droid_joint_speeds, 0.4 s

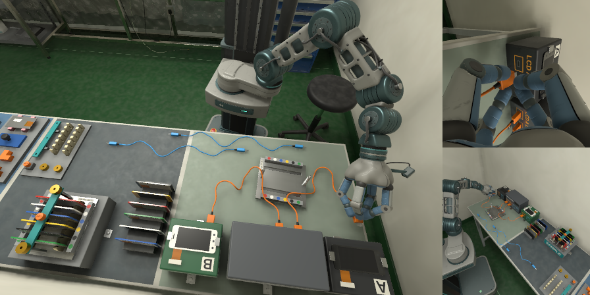R joints -81 24 30 95 33 12 71, 538 527 89, 74 17 -65, 59 -61 53, 16, tips 0 -24 156, 8 0 150, 0 10 150, -23 0 156. Torso joints 518. Base. Camera 822 217 689, -51 -18 -84, -34 94 0

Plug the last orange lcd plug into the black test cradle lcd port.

[0.02, -0.01, 0.04, -0.03, -0.01, -0.02, 0.00, 0.98, 0.003, -0.031, 0.020, 0.039, 0.000, 0.027, 0.000, 0.042, 0.028, -0.044, -0.003, 0.035, 0.000, 0.000, 0.000, 0.000]
